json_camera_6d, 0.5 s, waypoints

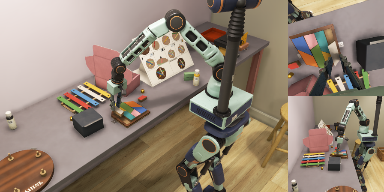R -160 54 1703, -11 73 67, -72 41 -57, 28. Base. Camera 1124, -2 -81 -59
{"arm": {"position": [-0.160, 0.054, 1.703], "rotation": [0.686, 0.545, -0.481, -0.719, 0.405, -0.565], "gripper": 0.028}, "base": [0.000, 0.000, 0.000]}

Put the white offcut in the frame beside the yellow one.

{"arm": {"position": [-0.159, 0.068, 1.711], "rotation": [0.682, 0.548, -0.484, -0.724, 0.416, -0.550], "gripper": 0.000}, "base": [0.000, 0.000, 0.000]}
